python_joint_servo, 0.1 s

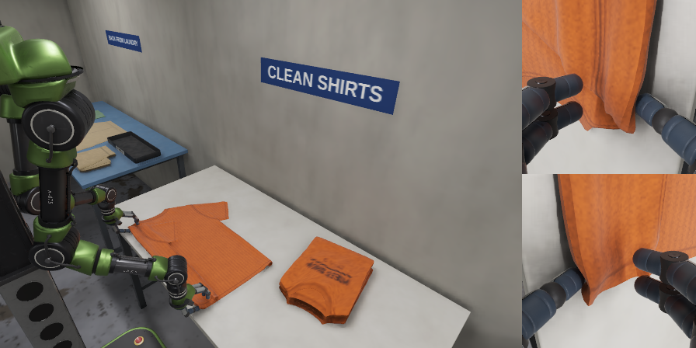R joints 30 -24 91 -2 -70 -36, 310 -304 31, 58 6 -81, 80 8 59, 36, tips 0 -27 145, 12 26 146, -12 26 147. L joints 30 -24 91 -2 -70 -35, 310 302 31, 58 -6 -81, -81 9 -59, 38, tips 0 28 145, 12 -27 146, -12 -27 147. Torso joints 836. Base. Camera -54 -1023 1017, 59 63 -50, 73 -69 -1
right.servo_j([0.532, -0.424, 1.595, -0.042, -1.228, -0.623])
right.gripper.move(0.036)
right.move_thumb(0.000, -0.027, 0.145)
right.move_index(0.012, 0.026, 0.146)
right.move_middle(-0.012, 0.026, 0.147)
left.servo_j([0.521, -0.426, 1.597, -0.042, -1.230, -0.613])
left.gripper.move(0.038)
left.move_thumb(0.000, 0.028, 0.145)
left.move_index(0.012, -0.027, 0.146)
left.move_middle(-0.012, -0.027, 0.147)
torso.move(0.836)
base.move(0.000, 0.000, 0.000)

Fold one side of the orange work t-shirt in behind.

right.servo_j([0.544, -0.421, 1.592, -0.043, -1.228, -0.635])
right.move_thumb(0.000, -0.028, 0.145)
right.move_index(0.012, 0.027, 0.146)
right.move_middle(-0.012, 0.027, 0.147)
left.servo_j([0.533, -0.422, 1.594, -0.042, -1.229, -0.625])
left.gripper.move(0.039)
left.move_thumb(0.000, 0.029, 0.146)
left.move_index(0.012, -0.027, 0.147)
